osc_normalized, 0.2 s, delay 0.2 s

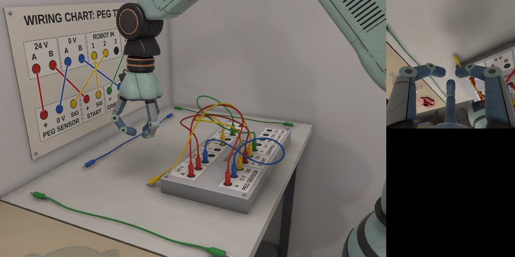R 515 -55 131, 3 5 -100, -90 -43 -5, 21, tips 0 -19 132, 16 9 132, -15 9 132. Base. Camera 139 612 436, 33 -87 -36, -94 -35 -1

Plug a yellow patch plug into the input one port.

[-0.043, 0.004, -0.183, 0.003, -0.003, -0.110, 0.68, 0.000, 0.000, 0.000, 0.000, 0.000, 0.000, 0.000, 0.000, 0.000, 0.000, 0.000, 0.000]
